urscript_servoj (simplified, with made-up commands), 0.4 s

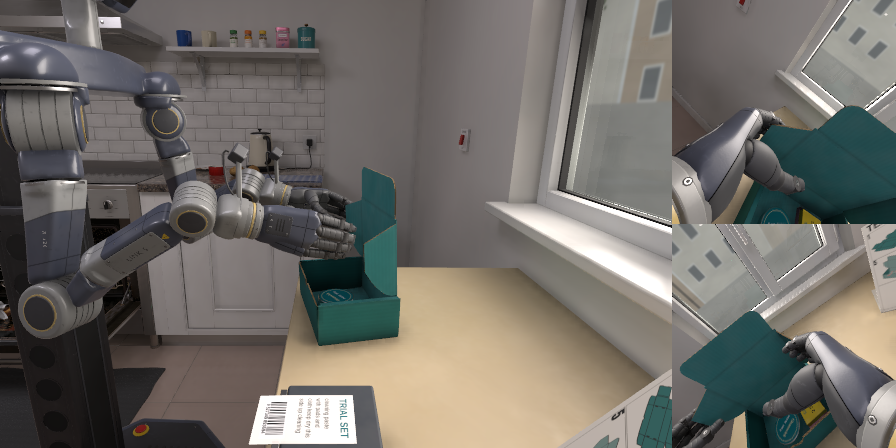R joints 61 10 -53 116 38 -53 53, 533 -153 1031, 48 81 -34, 86 -51 -1, 84, tips 15 -3 124, 21 96 126, 4 96 125, -12 97 122, -28 97 106. L joints 31 13 -64 109 -34 -55 121, 558 58 1006, 74 -58 -34, -61 -79 -1, 85, tips 15 3 124, 21 -97 125, 3 -97 125, -13 -97 121, -28 -97 106. Torso joints 592. Base. Camera 570 -862 1231, -3 96 -26, 100 3 1
right: servoj([1.0617, 0.1806, -0.9243, 2.0223, 0.6712, -0.9228, 0.9176])
right: rq_move(31)
right: set_thumb([0.015, -0.003, 0.124])
right: set_index([0.021, 0.096, 0.126])
right: set_middle([0.004, 0.096, 0.125])
right: set_ring([-0.012, 0.097, 0.122])
right: set_little([-0.028, 0.097, 0.106])
left: servoj([0.5432, 0.2345, -1.1169, 1.9106, -0.5936, -0.9633, 2.1176])
left: rq_move(30)
left: set_thumb([0.015, 0.003, 0.124])
left: set_index([0.021, -0.097, 0.125])
left: set_middle([0.003, -0.097, 0.125])
left: set_ring([-0.013, -0.097, 0.121])
left: set_little([-0.028, -0.097, 0.106])
set_torso([0.592])
set_base([0.000, 0.000, 0.0000])

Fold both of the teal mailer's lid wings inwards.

right: servoj([1.1644, 0.3467, -0.8193, 1.7517, 1.1862, -0.9817, 0.5013])
right: rq_move(32)
right: set_middle([0.004, 0.097, 0.125])
right: set_little([-0.027, 0.097, 0.106])
left: servoj([0.3393, 0.2979, -1.0829, 1.8147, -0.8546, -1.1841, 2.4059])
left: rq_move(31)
left: set_middle([0.004, -0.097, 0.125])
left: set_ring([-0.013, -0.097, 0.122])
set_base([0.000, 0.000, 0.0003])
